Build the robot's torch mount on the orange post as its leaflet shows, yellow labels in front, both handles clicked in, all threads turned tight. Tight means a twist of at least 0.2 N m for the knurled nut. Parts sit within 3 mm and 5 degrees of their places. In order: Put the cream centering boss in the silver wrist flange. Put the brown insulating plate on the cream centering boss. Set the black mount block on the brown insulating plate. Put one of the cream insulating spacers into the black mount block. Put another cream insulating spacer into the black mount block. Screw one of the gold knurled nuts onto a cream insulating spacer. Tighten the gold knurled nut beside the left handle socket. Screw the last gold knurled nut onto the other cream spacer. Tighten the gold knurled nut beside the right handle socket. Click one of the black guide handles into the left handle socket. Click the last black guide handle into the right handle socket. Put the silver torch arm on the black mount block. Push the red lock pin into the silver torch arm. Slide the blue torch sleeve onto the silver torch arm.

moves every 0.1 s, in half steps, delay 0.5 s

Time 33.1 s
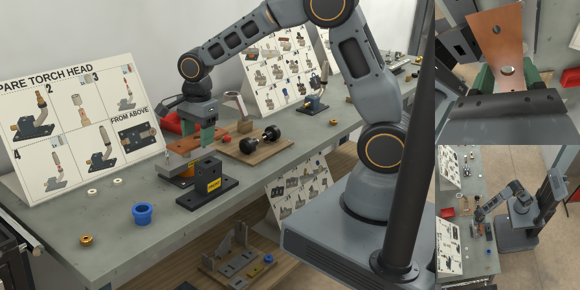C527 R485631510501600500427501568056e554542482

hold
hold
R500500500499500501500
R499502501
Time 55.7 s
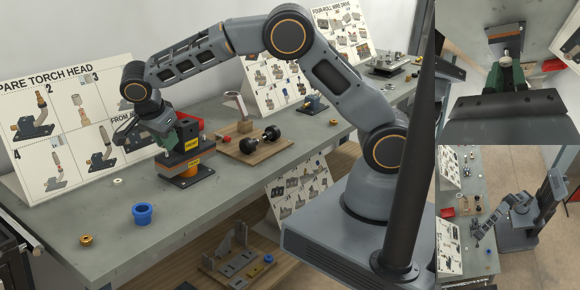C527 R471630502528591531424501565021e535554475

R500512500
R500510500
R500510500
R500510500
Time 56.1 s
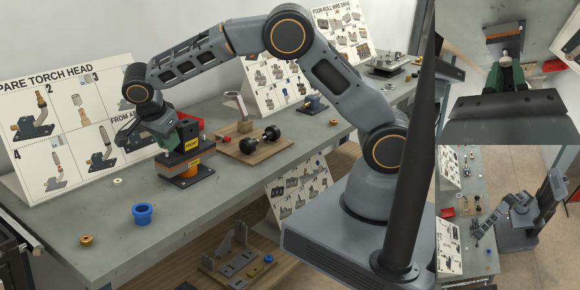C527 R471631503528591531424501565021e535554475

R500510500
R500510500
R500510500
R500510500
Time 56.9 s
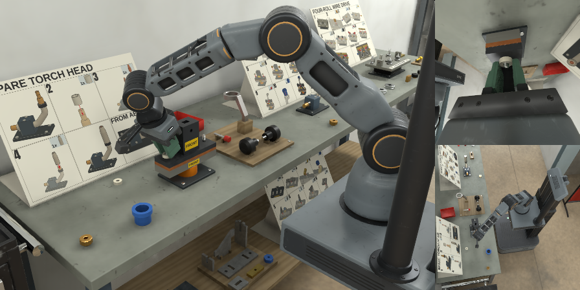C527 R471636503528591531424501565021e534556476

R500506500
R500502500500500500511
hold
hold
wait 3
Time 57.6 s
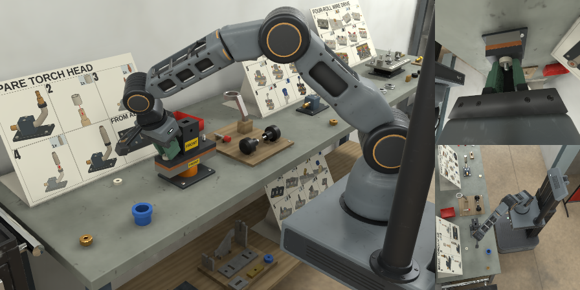C527 R471636503528591532424501565021e533556476

hold
hold
R500478500500500500503
R500460500501504501500
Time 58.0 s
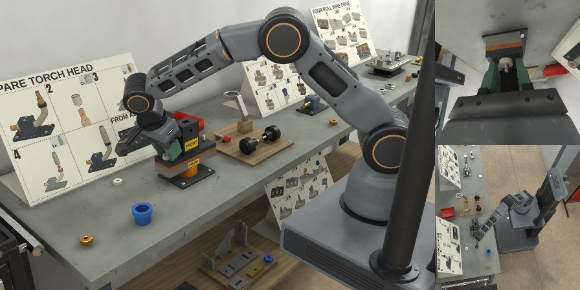C527 R471637503528591532424501565032e533556476

R494462500506526514500
R489478500508550526500
R482490501510564533500
R476496501510568533500
R473500501508570534500
R473502501507572533500
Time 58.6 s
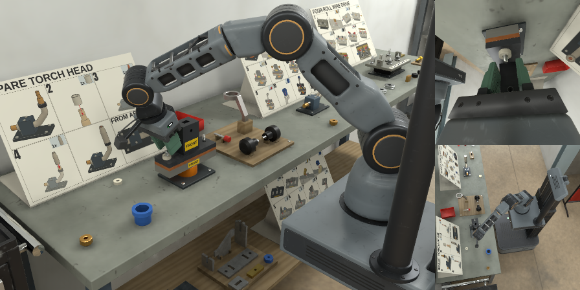C527 R471632502527591531426499568032e535555475

R475500500505572531500
R475500500503572531500
R476500501501572530500
R476500501500574528500
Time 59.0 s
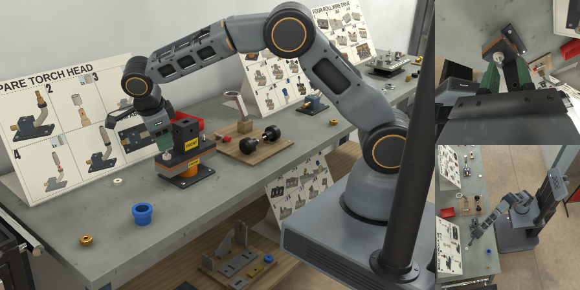C527 R467629503519594527467480592035e536554476

R475500500498574530500
R476500501497574528500
R476502501495574527500
R476504501493574527500
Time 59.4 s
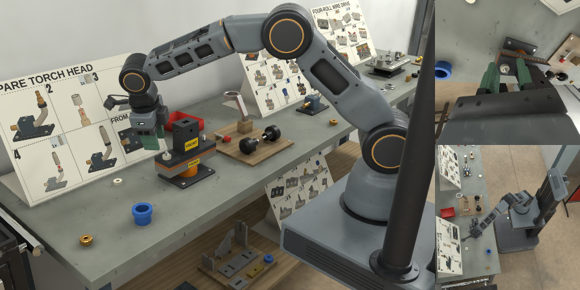C527 R461630502510597522524476594035e535555477

R477504500490574524500
R479504501488574523500
R479508501487574524500
R480508500486574522500
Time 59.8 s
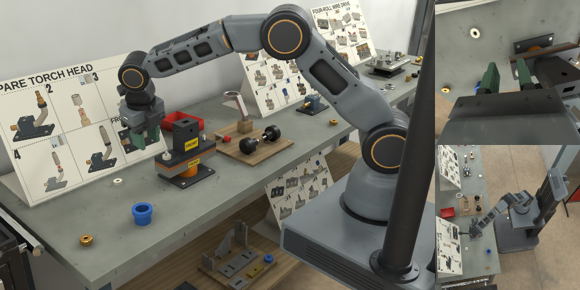C527 R456630503501598517573487567035e535555478

R480508500484574521500
R480512500481574521500
R482514501480574520500
R483514500479572518500
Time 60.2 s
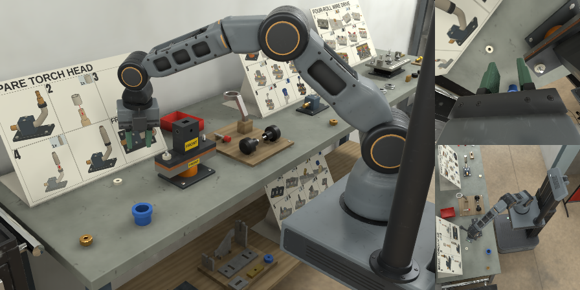C527 R451631503491599511599508512035e534556480

R483516500477572517500
R483518500476572515500
R483520500473572515500
R484520498472572514500
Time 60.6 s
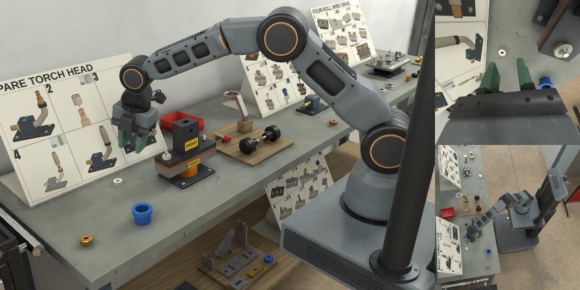C527 R446634503481598506588520457035e534557481

R487518498473566512500
R489518500476556510500
R490520498482538507500
R492520500490520504500
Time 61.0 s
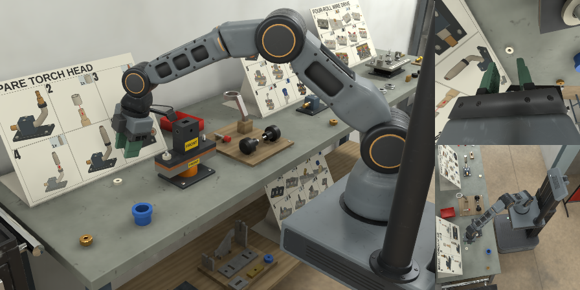C527 R443637502473596502557517419035e533558482

R494512500496508501500
hold
hold
hold
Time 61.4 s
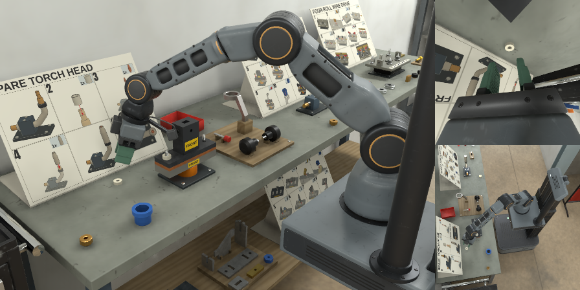C527 R440641502466594498514503401035e532559483

hold
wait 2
R492514497501500501500
R482532493
R475548491
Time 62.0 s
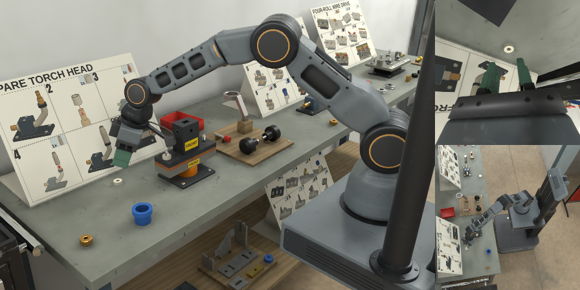C527 R439643502465594497508500400035e531561484

R475550494
R483542497499502501500
R489530497
R494516500
hold
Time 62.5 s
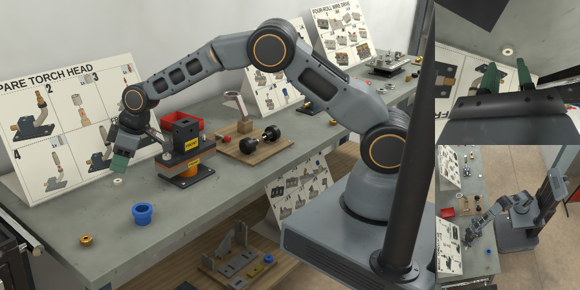C527 R437647501464593497508500400035e529563483

hold
R500498500500500500465
hold
hold
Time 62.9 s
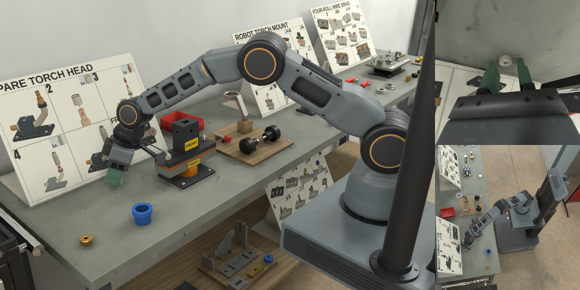C527 R433656500464593497507500400035e524571484

hold
hold
hold
hold
hold
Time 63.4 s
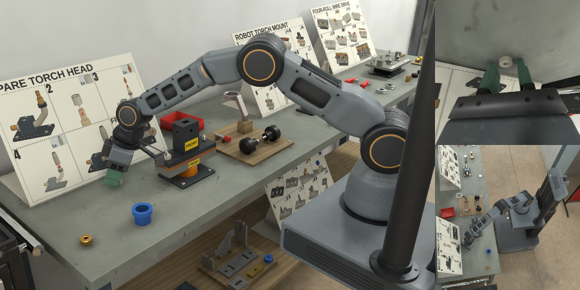C527 R433656500464593497507500400033e524571484

R503478500
R506456500500498500500
R520432497501492499500
R534418495500486497500
R547406493500482497500
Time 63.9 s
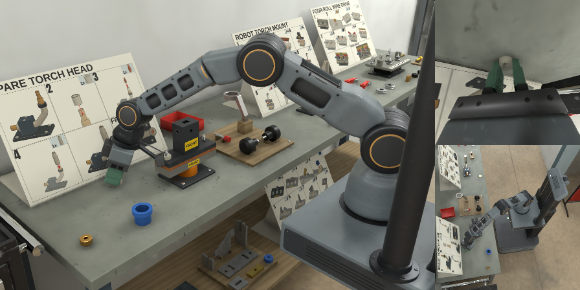C527 R433656500464593497507500400021e524571484

R552404493500480497500
R558406496500478497500
R564410499500476497500
R575418508500474497500
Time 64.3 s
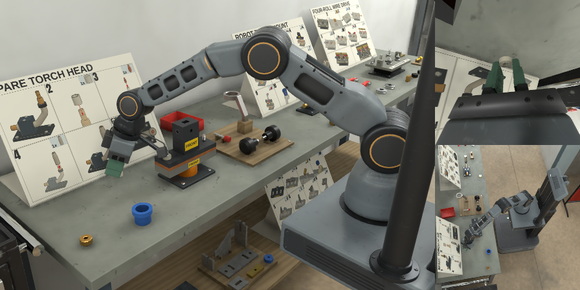C527 R435648500464593497510500400021e527566483

R583430514500472497500
R593448524500472497500
R600466531500472497500
R606482536500474497500
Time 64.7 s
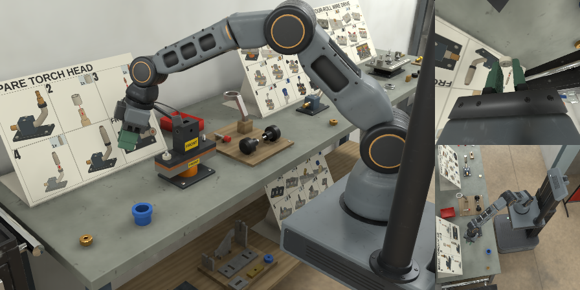C527 R446628499466594492524500403021e539552482

R606494539499474499500
R606500542499474499500
R599506546499476499500
R572528553499474499500
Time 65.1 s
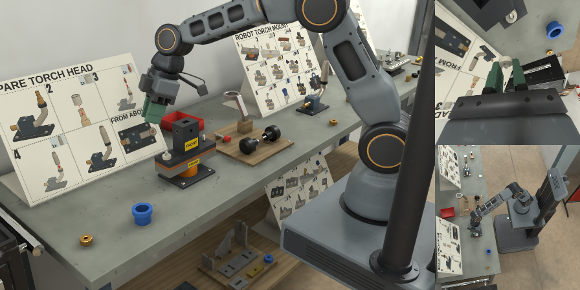C527 R465612503469594485544500410021e558539480

R535554558499474499500
R501572552499478499500
R484572538499482501500
R486558520500488503500
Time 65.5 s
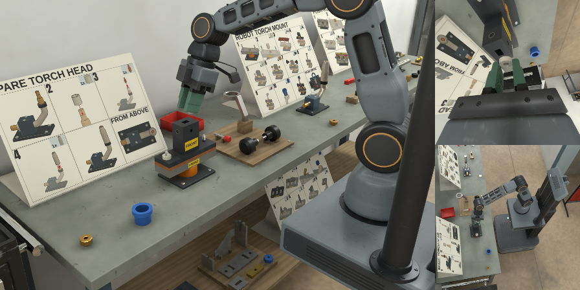C527 R485610510472594480559500419021e567535480

R494542508
R500520503
hold
R500500500
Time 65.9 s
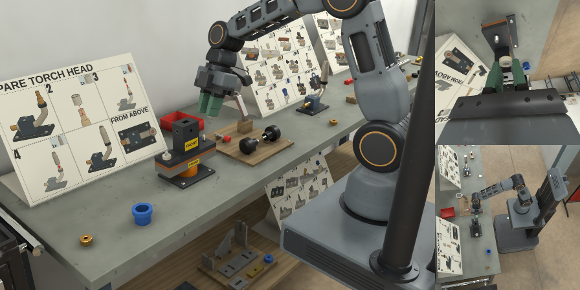C527 R493620521477594474572499431021e565538487

hold
hold
hold
hold
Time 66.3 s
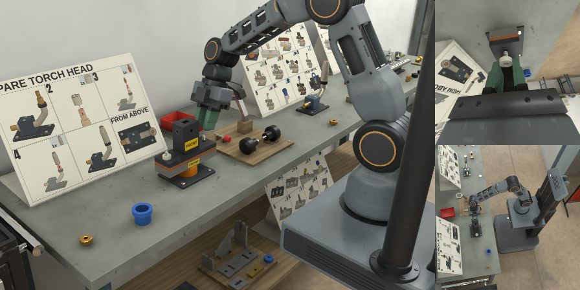C527 R491629524477593472576499435021e560541491

R499500499
R497502497
R496504496
R494506494
R494506494
R494504494
R494504494
R494504494500498500500
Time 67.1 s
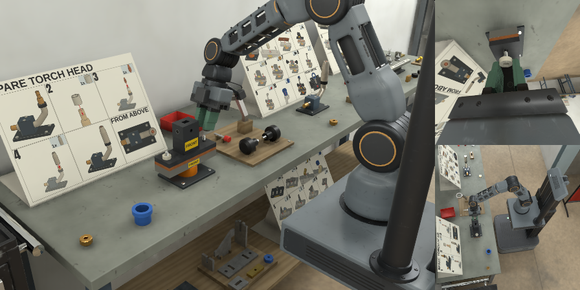C527 R491629524477593473576500434021e560541491

R496506496
R499508499
R500510500
R500510500
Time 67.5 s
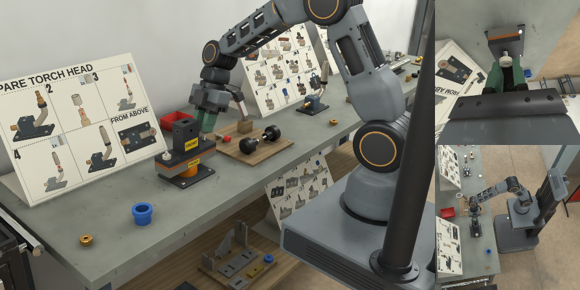C527 R490630522477593473576500434021e559542491

R500510500
R500510500
R501510499
R501510499
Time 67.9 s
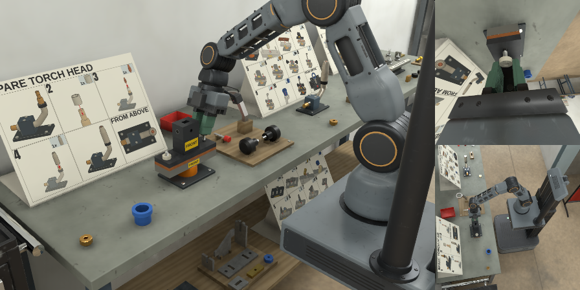C527 R489632521477593472576500435021e558542491

R500510500
R500510500
R501510501
R501512501
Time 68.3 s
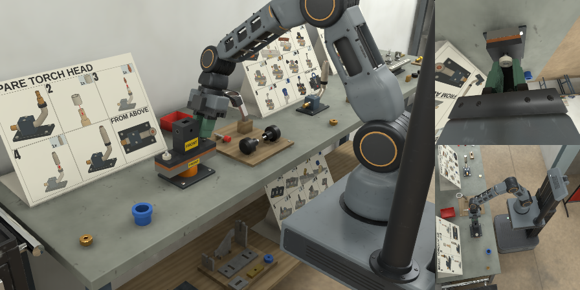C527 R489634522477593472576500435021e558543492

R500508500
R500506500
hold
hold
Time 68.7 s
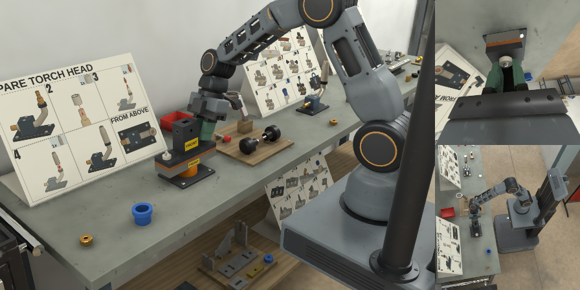C527 R489636521477593472576500435021e557543492

R500504500
R501502499500500500511
hold
hold
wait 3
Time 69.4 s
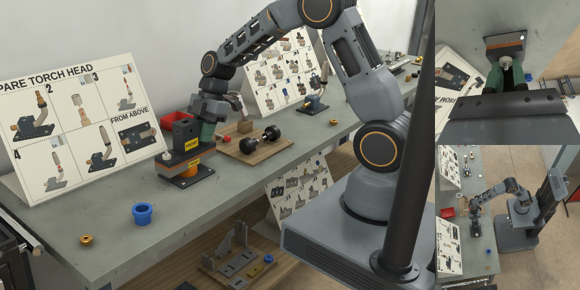C527 R489637522477593473576500435021e557543493

hold
hold
R501478501
R504456501501498501507
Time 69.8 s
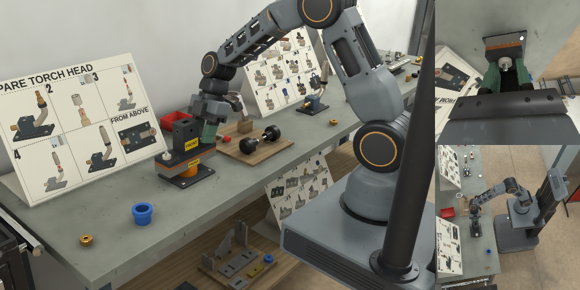C527 R489637521477593473576500435032e557543493

R518436499510484510500
R533430496521466519500
R547432491531452526500
R550440485536446529500
R529456472541442527500
R502470459544442524500
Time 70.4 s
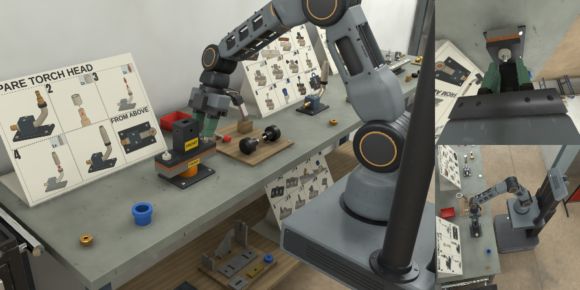C527 R490631522476593473577502436032e559542491

R472486443545442520500
R455494435545440517500
R446498427542438512500
R444498426541436505500
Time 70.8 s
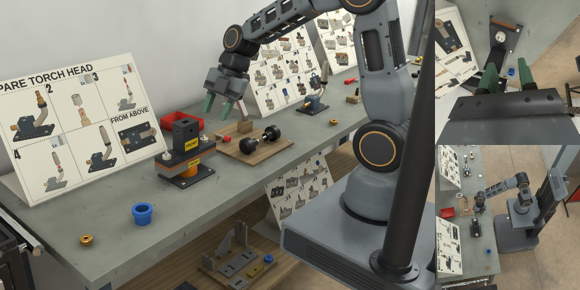C527 R500617518463592487591533477039e577533478

R446500424541436499500
R446500424538434496500
R446500424537434495500
R446500424537434492500
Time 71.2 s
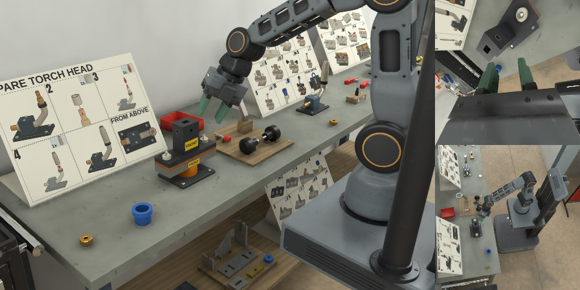C527 R493615507455589497587544523039e581531472

R447500426537434492500
R447500426537432492500
R448502427534432492500
R447502426534434492500
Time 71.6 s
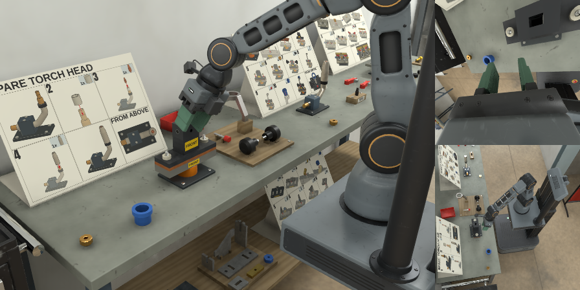C527 R482615491456590502563529572039e578532470

R447500426535434490500
R447500426534432489500
R447500426533432488500
R447502426531432486500
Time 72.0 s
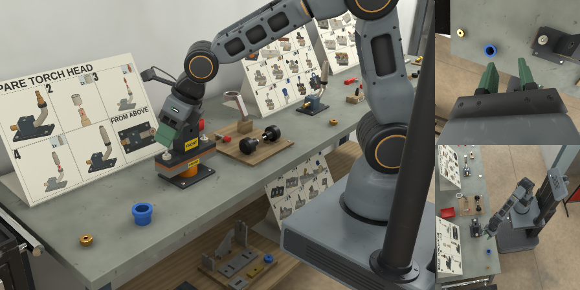C527 R471615475459591506520503598039e569534468

R447506429527432482500
R448514436521432476500
R447530451514432472500
R448544467509432469500
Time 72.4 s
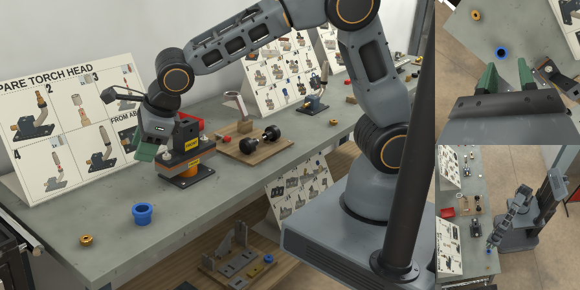C527 R458615457463592510465476590039e555539462

R446562485506430469500
R446574497502430470500
R455578502499436473500
R466572505496446479500
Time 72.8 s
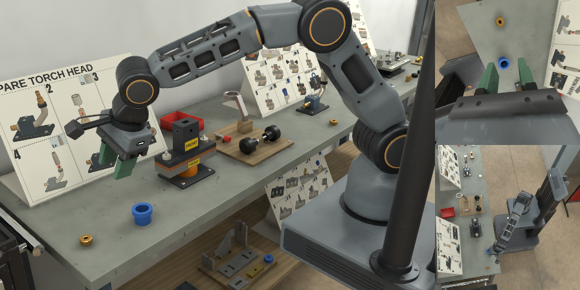C527 R447618443474596509422473556039e540550456

R482556504494464486500
R493540501496480493500
R499520499
R499506499500498500500
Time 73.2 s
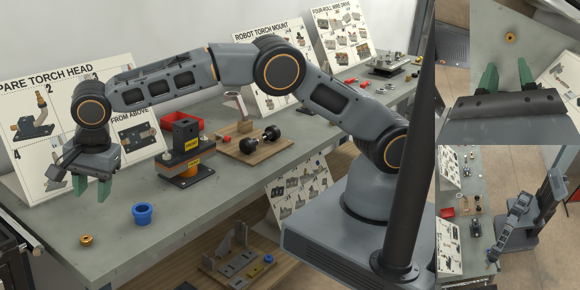C527 R436633441493600503401493511039e523572455

hold
R500498500
hold
hold
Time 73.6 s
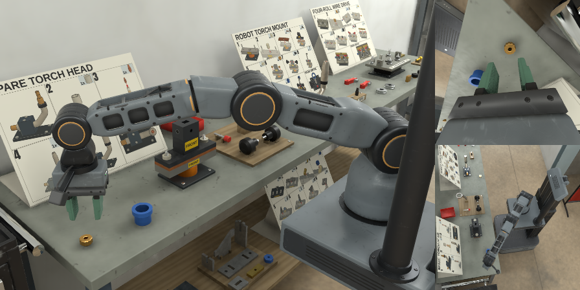C527 R434642442500600500400500492039e517583455

hold
R496516493
R490532487
R492550489
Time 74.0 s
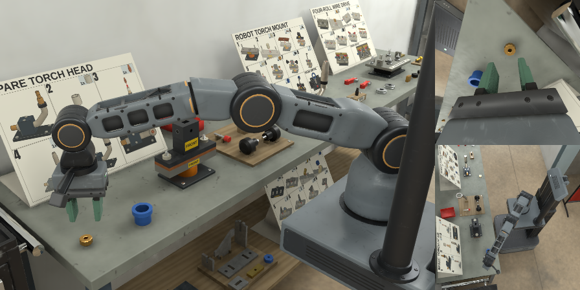C527 R434642441500600500400500492039e517584455

R496554496501500501500
R500546500
R500534500
R500518500
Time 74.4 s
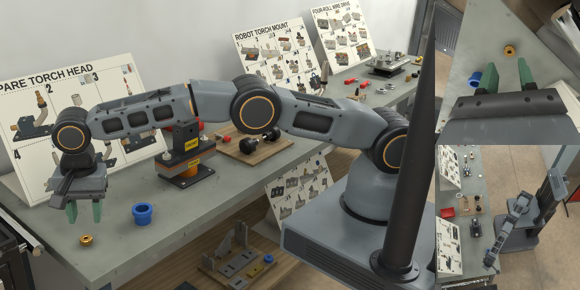C527 R433645440500600500400500492039e516587455

hold
hold
R501500501500500500461
hold
